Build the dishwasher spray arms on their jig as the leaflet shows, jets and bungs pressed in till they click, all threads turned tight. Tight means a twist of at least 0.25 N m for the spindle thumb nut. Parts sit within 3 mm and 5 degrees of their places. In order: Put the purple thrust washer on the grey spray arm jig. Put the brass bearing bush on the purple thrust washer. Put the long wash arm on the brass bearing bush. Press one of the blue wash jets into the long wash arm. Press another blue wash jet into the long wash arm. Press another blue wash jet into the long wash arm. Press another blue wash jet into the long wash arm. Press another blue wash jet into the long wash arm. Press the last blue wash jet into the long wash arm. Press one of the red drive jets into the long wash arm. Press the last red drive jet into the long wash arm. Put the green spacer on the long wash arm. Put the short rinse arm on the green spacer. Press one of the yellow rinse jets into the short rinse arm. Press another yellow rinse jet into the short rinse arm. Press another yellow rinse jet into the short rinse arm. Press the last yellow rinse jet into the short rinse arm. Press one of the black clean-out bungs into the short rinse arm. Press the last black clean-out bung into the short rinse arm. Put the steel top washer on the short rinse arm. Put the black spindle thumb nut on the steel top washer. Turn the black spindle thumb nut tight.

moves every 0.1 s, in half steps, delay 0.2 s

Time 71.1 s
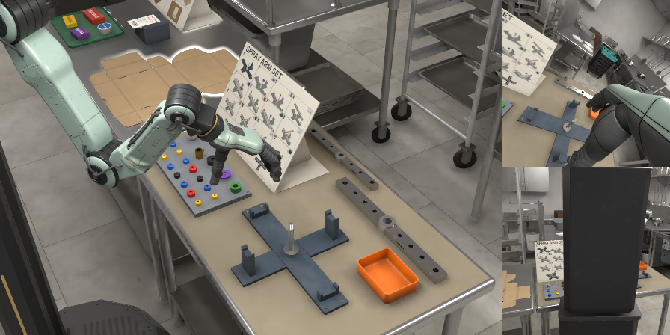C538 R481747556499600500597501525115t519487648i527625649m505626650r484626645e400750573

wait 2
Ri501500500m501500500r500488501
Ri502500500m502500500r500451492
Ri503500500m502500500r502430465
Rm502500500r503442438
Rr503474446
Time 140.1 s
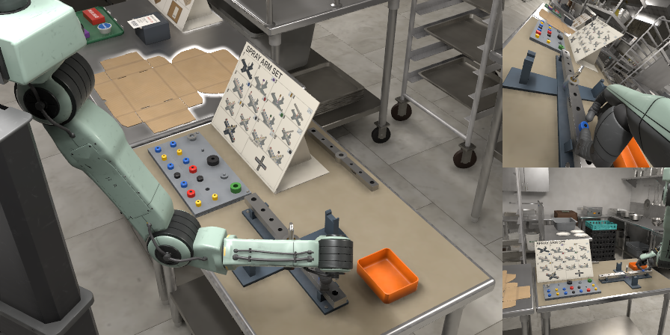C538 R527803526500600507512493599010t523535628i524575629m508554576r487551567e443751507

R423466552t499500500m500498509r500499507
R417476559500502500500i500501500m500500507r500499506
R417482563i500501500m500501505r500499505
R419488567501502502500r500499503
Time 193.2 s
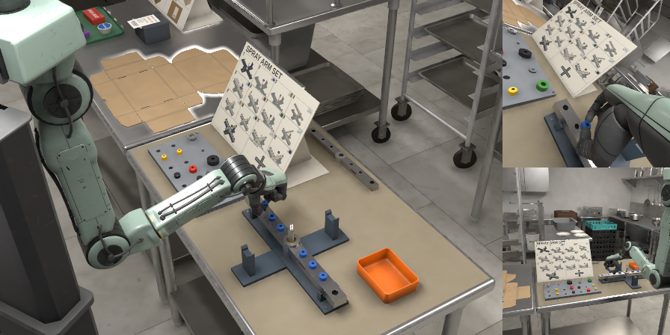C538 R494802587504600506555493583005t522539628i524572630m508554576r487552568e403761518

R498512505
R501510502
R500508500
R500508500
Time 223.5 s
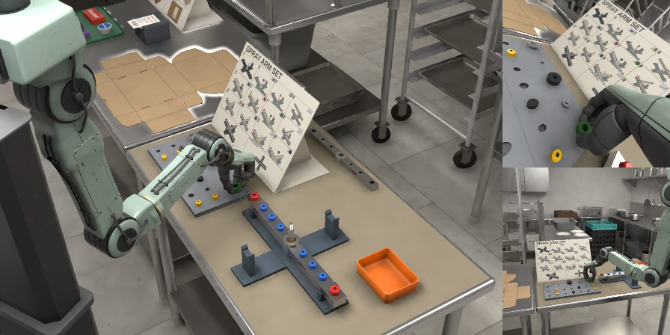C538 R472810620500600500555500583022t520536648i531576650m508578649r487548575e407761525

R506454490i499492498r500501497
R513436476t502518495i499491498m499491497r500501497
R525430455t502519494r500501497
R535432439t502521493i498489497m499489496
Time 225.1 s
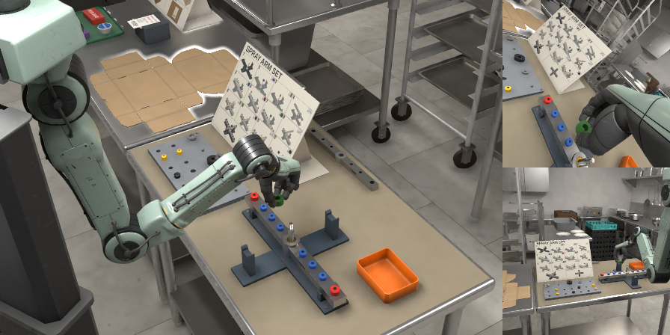C538 R503780567500600501555499584021t520537648i531576650m507578649r487552568e416760519

R519510469
R509508482
R503504492
R501502497497502499500
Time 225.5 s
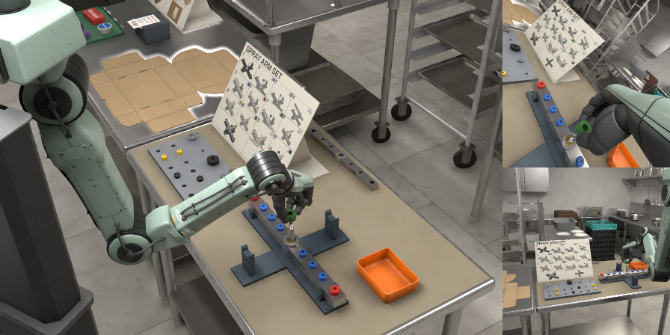C538 R509782558500600501555499584021t520537648i531576650m507578649r487552568e418760518

R500500500
hold
hold
hold
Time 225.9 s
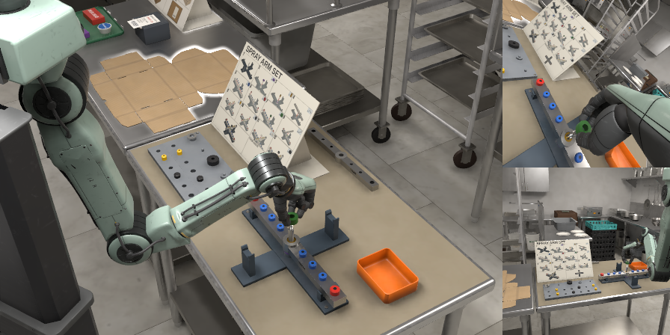C538 R509783557500600500556500583021t520537648i531576650m507578649r487552568e418760518

R498506501
R498516501
R500526500
R500530500
R500524500
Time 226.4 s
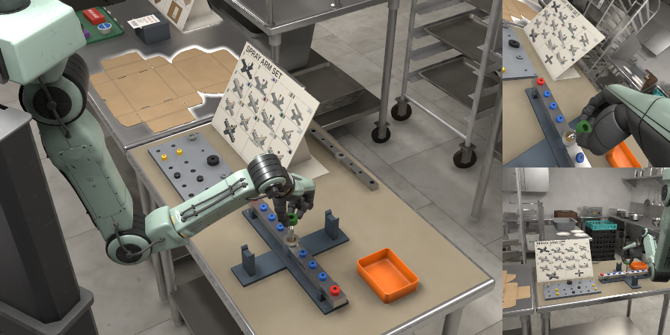C538 R509785557500600499556500583021t520537648i531576650m507578649r487552568e417760518

R500516500
R500512500
R500510500t501521493i498488496
R500506500
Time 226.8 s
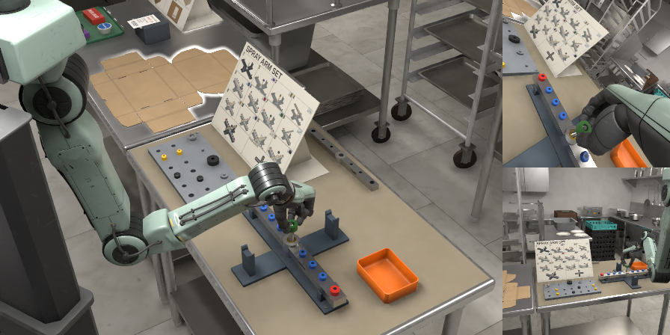C538 R509790557500600500556500583021t520537648i531576650m507578649r487552568e415760518

hold
hold
hold
hold
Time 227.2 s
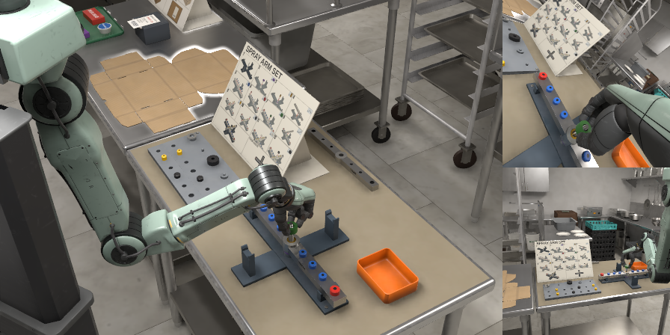C538 R509791557500600500556500583021t519536648i531576650m507577649r487552568e415760518

R500504500
R500512500
R500522500
R500528500
R500528500
R500526500
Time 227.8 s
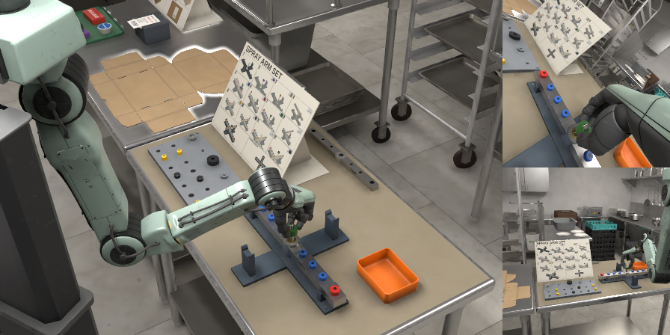C538 R509795557500600499556500583021t519536648i531576650m507577649r487552568e414761518

R500518500
R500510500
hold
hold
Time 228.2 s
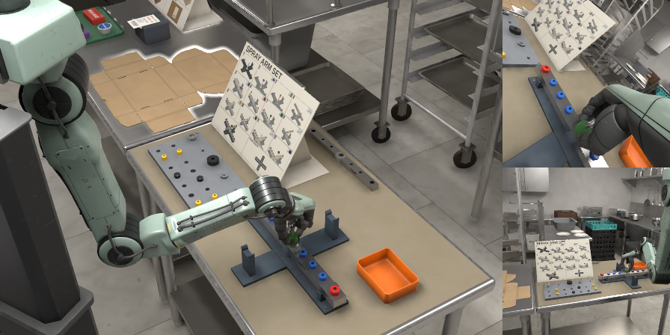C538 R509799557500600500556500583021t519536648i531575650m507577649r487552568e413761518

Rt501511497i499494498m500495498
R500500500t500499500i500499500m500499500
Ri500501500m500501500
R500498500
R500486500t500500499i500501500m500501500
R500472500i500501500m500501500
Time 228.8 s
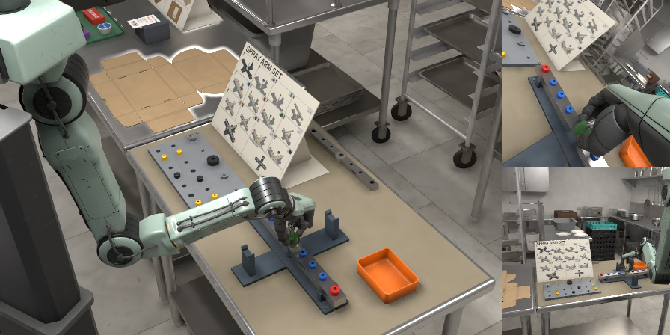C538 R509799557500600500556500583025t519534649i531577650m507579650r487552568e413761518

R504448505t500495500i500505500m500505500r500500501
R512426512t500497501m500503500r500498503
R530418530501506502500t500496501i499505500m500503500r500498505
R547424549501512502500t500499500i499502500r500498507
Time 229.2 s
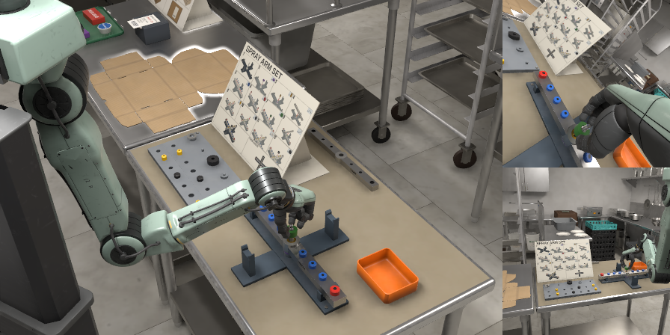C538 R510788558501600500556500583032t519531648i531581650m507583650r487551569e417760518

R561434564501516502500m501500500r500499507
R566446570500518500500r500499506
R568456574500518500500
R571462575502518499500
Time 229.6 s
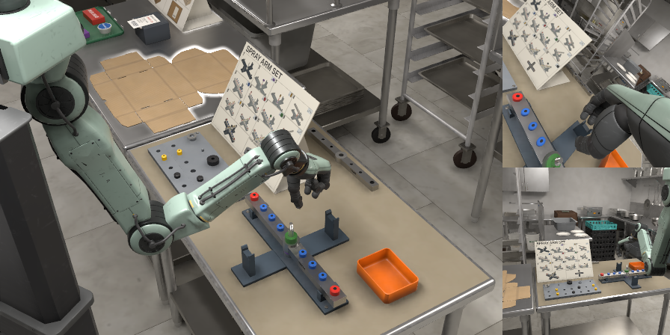C538 R522774571499600499565501576034t519530648i530583650m508583650r487549577e433756525

R573470576501518497500r500500501
R574476578501518497500
R574482578501518497500
R575486580501520497500
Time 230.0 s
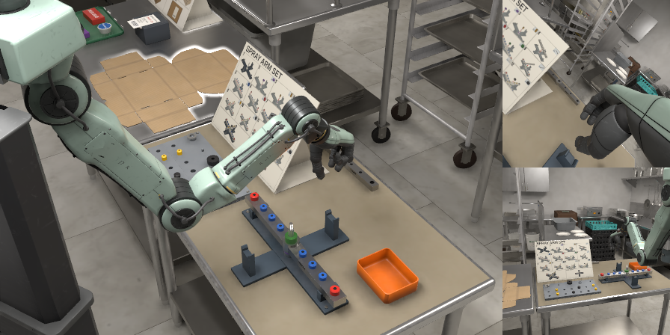C538 R538767588499600499575501566034t519530648i530583650m508583650r487549579e448747536

R575492580501520497500
R574496578501518497500
R569502571501516497500
R562506566501514497500
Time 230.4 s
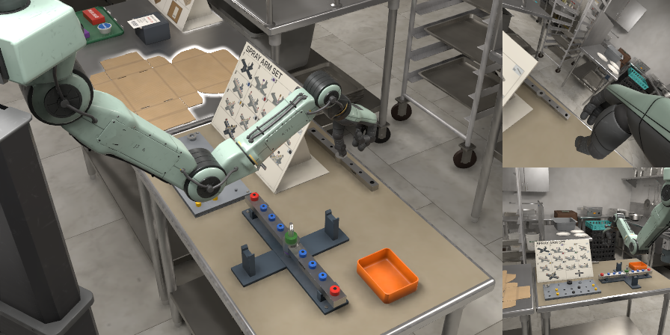C538 R556765608498600499585502553034t519530648i530583650m508583650r487549579e461735548

R552510555502510495500
R542512542
R528512527501502497500
R516508515
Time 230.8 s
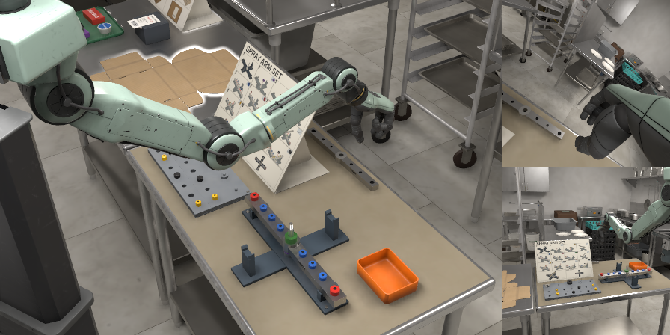C538 R566766618499600499588501548034t519530648i530583650m508583650r487549579e469722557

R508506507
hold
hold
hold
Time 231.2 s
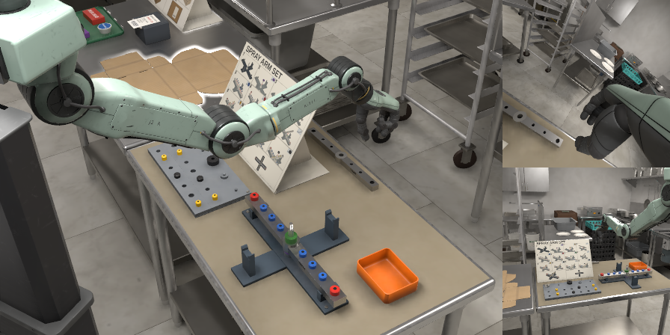C538 R569767621499600500588501548034t519530648i530583650m508583650r487549579e471718558

R499502498
R499512498e499514498
R500524500e500528500
R500538500e500540500
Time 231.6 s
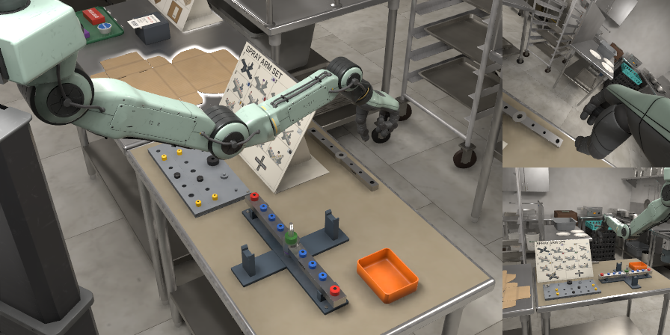C538 R568768621500600500588500548034t519530648i530583650m508583650r487549579e471720558

R501546502e500544500
R500556500e497546499
R500552500e497544499
R500542500e499542498
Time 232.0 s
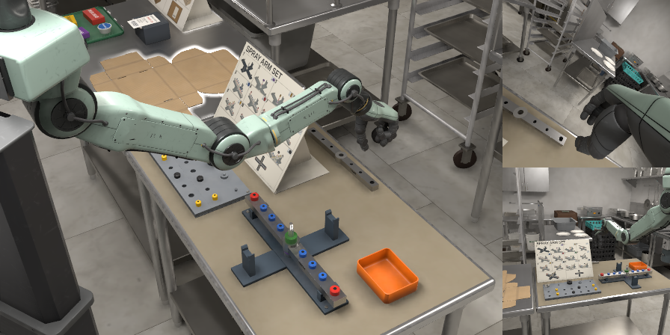C538 R569779621500600500588500548034t519530648i530583650m508583650r487549579e471729558

R500540500e500542500
R498542501e498544501
R498542501e497544499
R500542500e500542500
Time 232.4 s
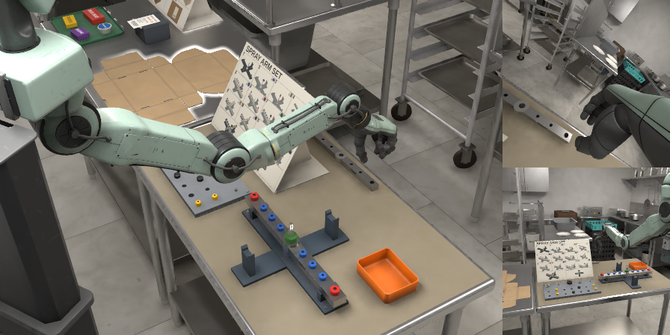C538 R568789621500600500588500548034t519530648i530583650m508583650r487549579e471739558

R500540500e500542500
R500540500e500544500
R500538500e500544500
R500532500e500542500
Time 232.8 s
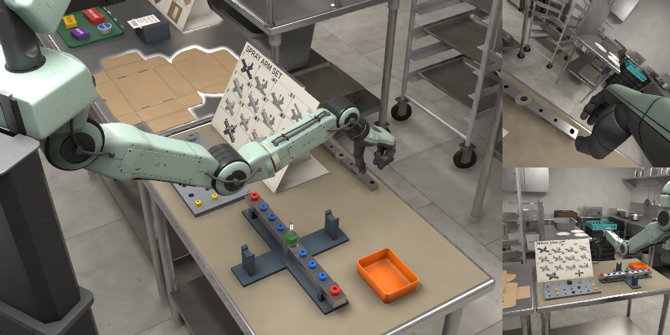C538 R568798621500600500588500548034t519530648i530583650m508583650r487549579e471748558

R500520500e500528500
hold
hold
hold
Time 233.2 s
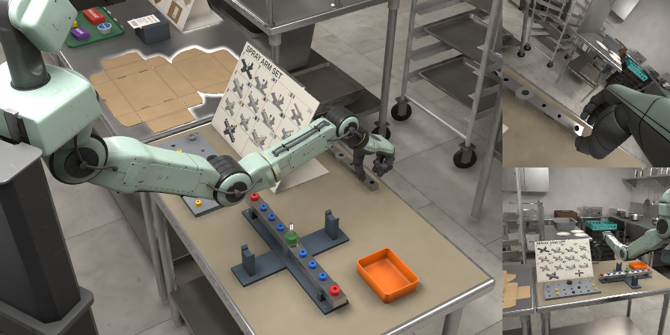C538 R569803621500600500588500548034t519530648i530583650m508583650r487549579e471754558

hold
R502508510
R507514519500498500500
R506516522
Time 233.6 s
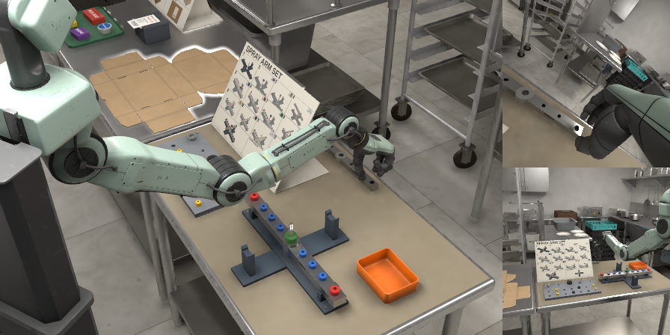C538 R569803621500600500588500548034t519530648i530583650m508583650r487549579e471753559

R505518515
R503524507
R501526502
R500528500
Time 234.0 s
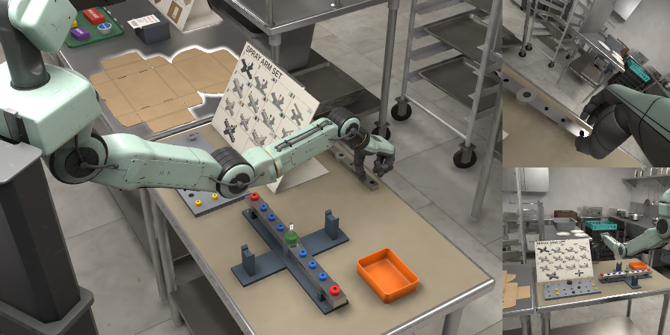C538 R570808625499600500587501549034t519530648i530583650m508583650r487549579e473750561

R500526500t501501500i500499500m500499500
R500520500t501504500i500495500m500495500
R500512500
Rt500504500i500495500m500495500
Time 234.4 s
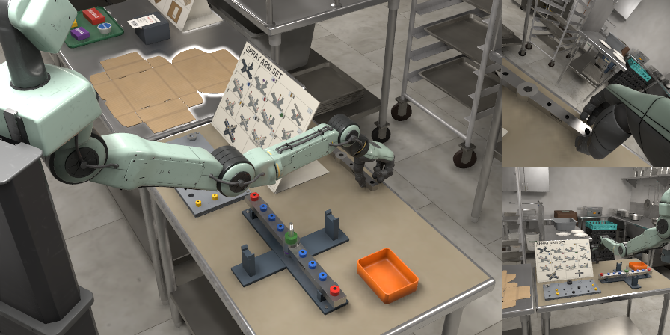C538 R570814625500600500587501549029t520532648i530580650m508580650r487549579e473749561

R499502498t500503500i500495500m500495500
Rt500503500i500495500m500495500
Rt500503500i500495500m500498500
Rt500504499i500498499m500498499
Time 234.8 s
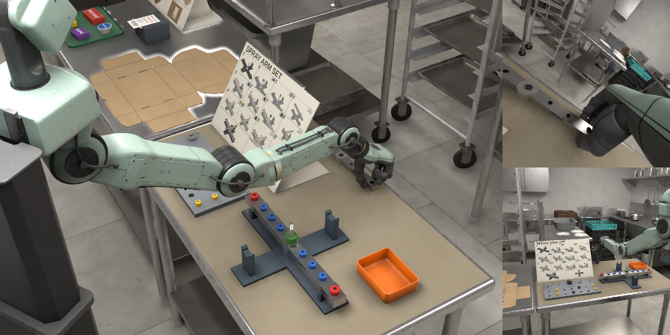C538 R570814625500600500587500549022t520534648i531575650m508575650r487549579e473749561

Rt501516495i499493497m499493496r500500497
Rt502527490i498487495m499487494
Rt503530489i498486495m499486494r500500496
Ri498485495m499486494r500500497
R502500499r500500497
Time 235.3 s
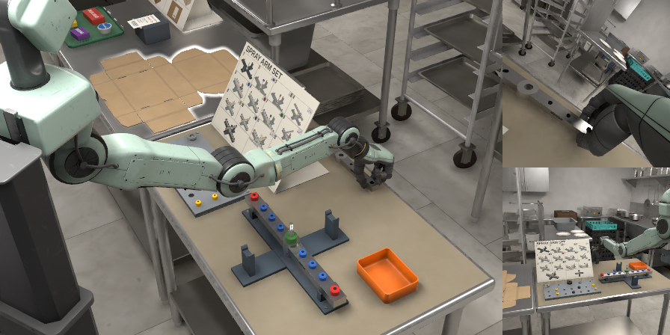C538 R570814625500600500587500549018t520537648i531574649m508574649r487549577e473750561

R505500496r500500497
R507500488r500501497
R509500481
R512500474r500501497
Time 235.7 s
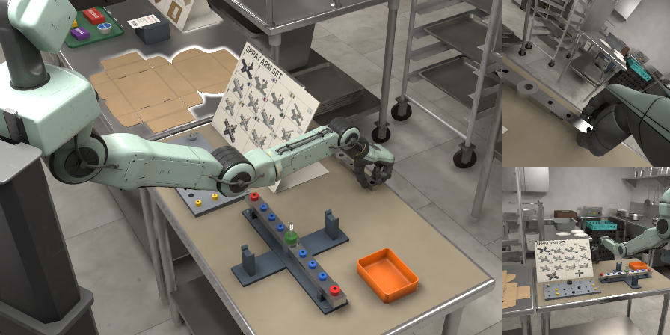C538 R570814624500600500587500549018t520537648i531574650m508574649r487549573e473749560

R515500471
R519500465r500501497
R522500458
R525500455
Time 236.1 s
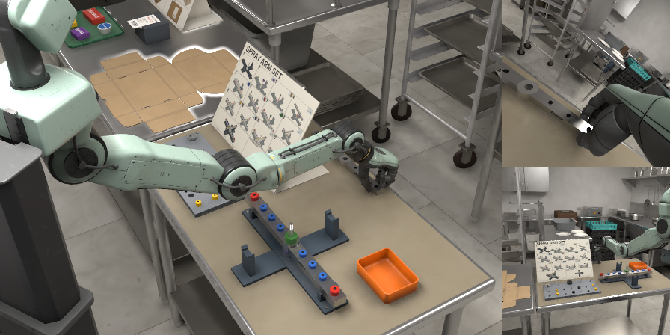C538 R574814617500600500587500549018t520537648i531574650m508574649r487550569e475750557

R526500452
R526498452
R524498453
R522498458
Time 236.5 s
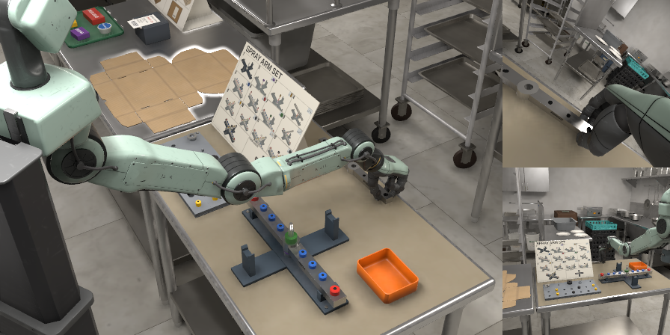C538 R579814608500600500587500549018t520537648i531574650m508574649r487551568e478749552

R522498461
R518498467
R516498473
R510498480
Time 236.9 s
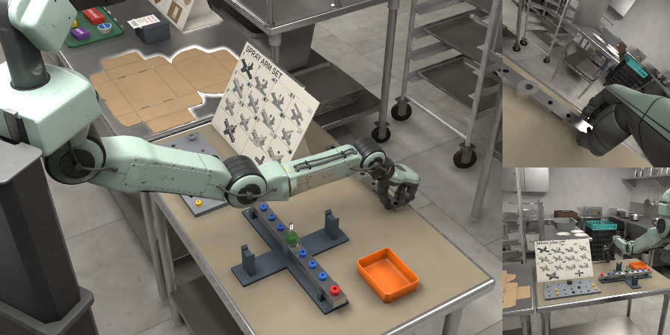C538 R584814599500600500587500549018t520537648i531574650m508574649r487551568e481747548

R508498483
R506500489
R504498494
R501498497
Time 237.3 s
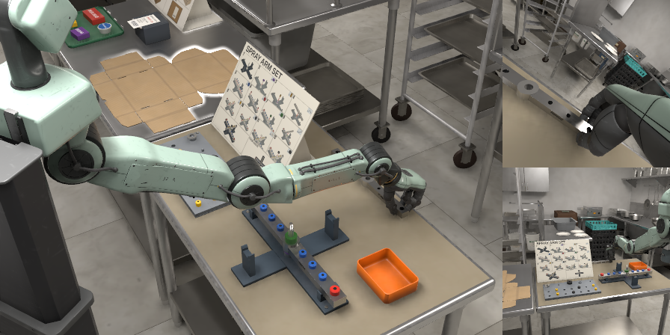C538 R586814595500600500587500549018t520537648i531574650m508574649r487551568e482746546

hold
R500498500
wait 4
R500496500
hold
hold
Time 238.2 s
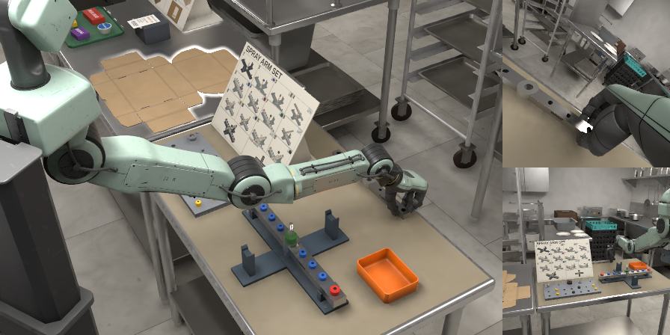C538 R587814594500600500587500549018t520537648i531574650m508574649r487551568e483746546

hold
Rt501515496i499492498m500493498
R500496500t499500500i500499500m500499500
Rt500499500i500501500m500501500
R500494500
R498488501t500500499i500501499m500501499
R495476504i500501500
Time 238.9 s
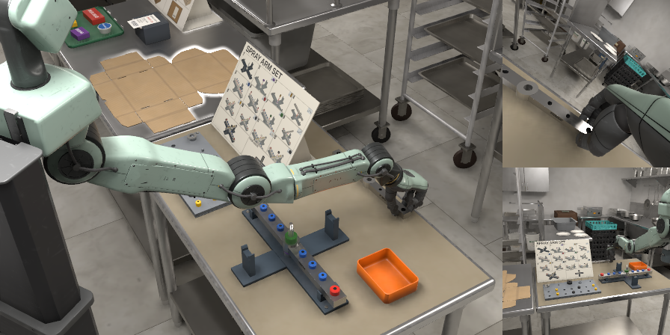C538 R587813594500600500587500549022t520534648i531575650m508575650r487551568e483746546

R485464520t500496500i500505500m500505500r500500501
R474458539t500492500i500509500m500509500r500498506
R460464561t500492501i500509500m500509501r500499506
R452474578r500499507
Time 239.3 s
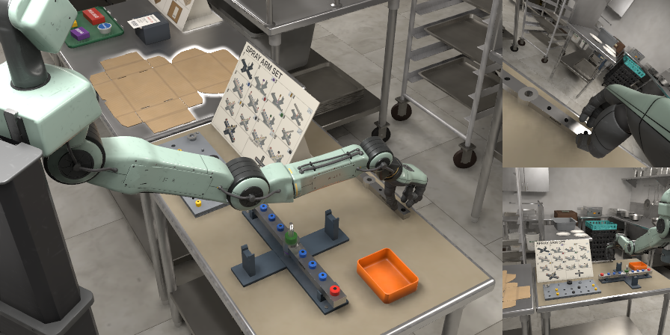C538 R585807597500600500587500549027t520532648i531579650m508579649r487551569e480749548

R451486578r500499506
R456492571m500501500r500499505
R465500556
R471504542
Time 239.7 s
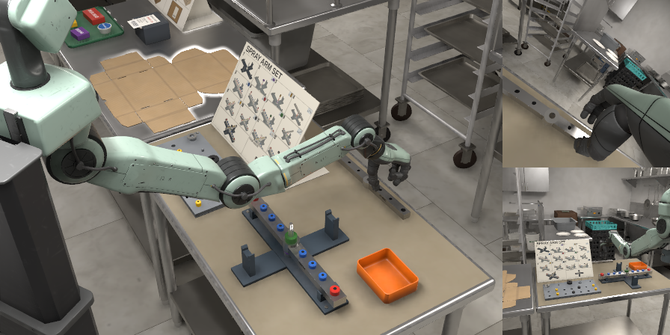C538 R575802613500600500587500548041t519526649i531586650m508586650r487549578e474752556

R481504529
R491504518
R495500509
hold
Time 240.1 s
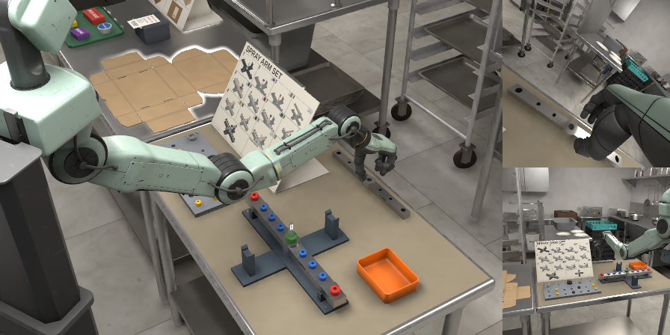C538 R569802622500600500588500548042t520526649i531586650m508586650r487548579e472753559

hold
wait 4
R500502500
hold
hold
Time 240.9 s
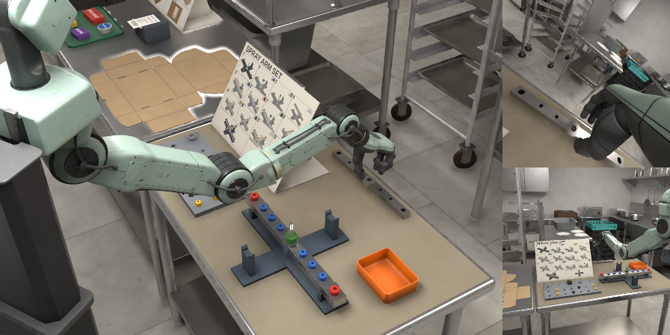C538 R569802622500600500587500549042t520526649i531586650m508586650r487548579e471753559

hold
R501504506
R501510515
R501516515
R501520513
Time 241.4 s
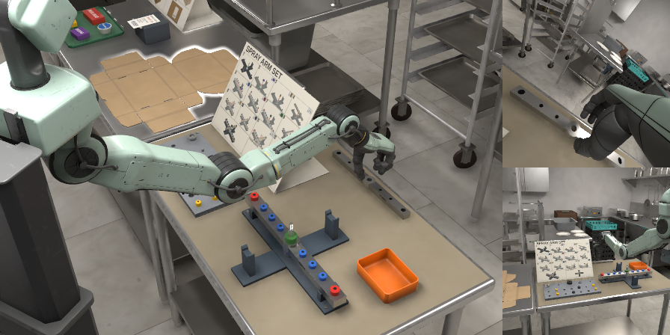C538 R569803623500600500587500549042t520526649i531586650m508586650r487548579e472751560

R501524506
R501526502
R500528500
R500524500t500502500i500499500m500498500
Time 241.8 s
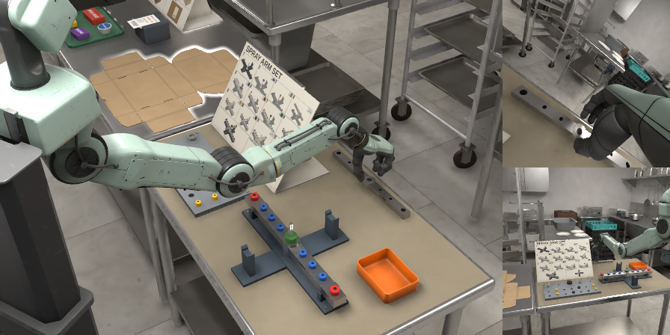C538 R569808626499600500587501549042t520526649i531586650m508586650r487548579e472750561

R500518500t500505500i500496500m500495500
R500512500t500505500m500495500
Rt500505500i500496500m500495500
Rt500499500i500496500m500495500
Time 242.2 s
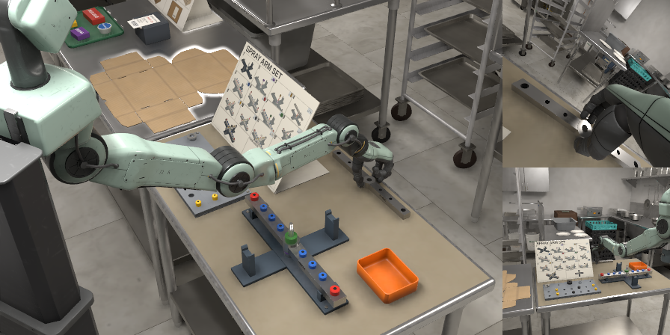C538 R569813626500600500587500549036t520529649i531584650m508583650r487548579e473750561

Ri500496500m500495500
R500502500i500496500m500499500
Ri500496500
Ri500498500m500501500
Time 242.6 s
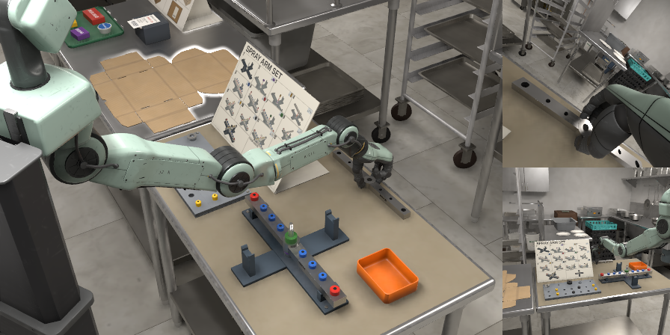C538 R569814626500600500587500549031t520528649i531579650m508578650r487548579e472750561

Rt501511498i499496499m500494498r500500499
Rt501519496i498493498m500490497r500500496
Rt501513497i499495498m500493497
R500494500t501514497i499494498m499493498r500500496e497496499
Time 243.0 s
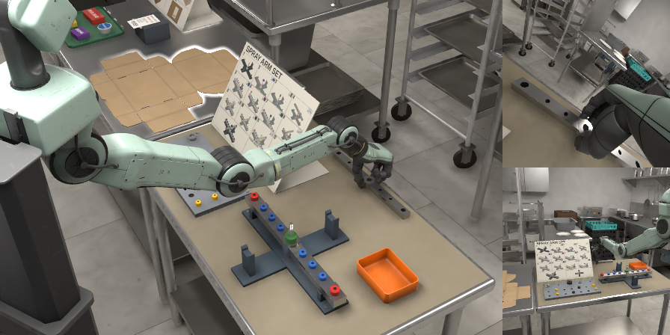C538 R569814626500600500587500549027t520531648i531577650m508577650r487549578e472750561

R500482500t501517496i499492498m499492497r500500497e497486499
R500468500t502520495i498491497m499490496r500500497e500472500
R500458500t502522494i498489497m500489496r500501497e500462500
R500448500t502525492i498488496m500488495r500501497e500462500
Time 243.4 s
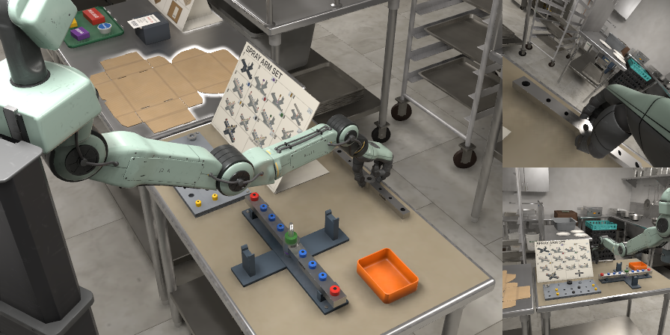C538 R569811626500600500587500549027t520531648i531577650m508577650r487549573e472747561

R500450500t502526492i499487496m500488495r500501497e497466499
R500460500r500501497e497466499
R498462501m499487495e500464500
R500462500e500462500
